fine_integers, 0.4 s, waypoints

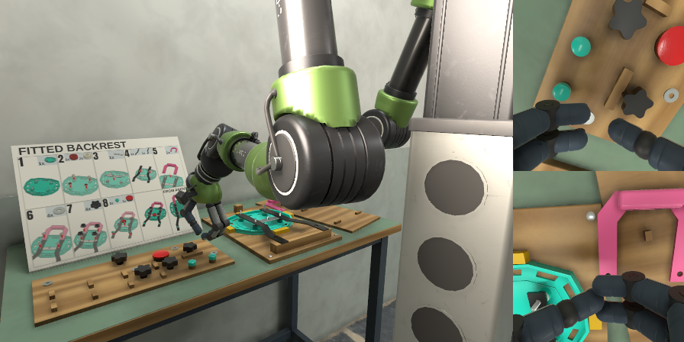R 550 -156 77, 0 5 -100, 4 -100 -5, 0, tips 0 -5 129, 12 4 131, -12 4 131. L 379 199 58, 6 2 -100, 93 35 6, 14, tips 0 16 130, 12 -15 130, -12 -15 130. Base. Camera -286 511 355, 81 -56 -19, -57 -82 0
55037,-15584,7660,-30879,-663,7,0,0,-462,12908,1151,419,13055,-1152,423,13051,37857,19936,5818,17701,25516,788,1421,0,1625,12959,1151,-1478,13022,-1152,-1535,13040,0,0,0

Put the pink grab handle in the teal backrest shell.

56601,-20334,7660,-30818,-668,-24,1238,0,-1762,13008,1152,1719,13155,-1151,1723,13151,37903,19918,5738,17700,25515,789,1380,0,1584,12894,1151,-1569,13079,-1151,-1574,13038,3,-22,-1
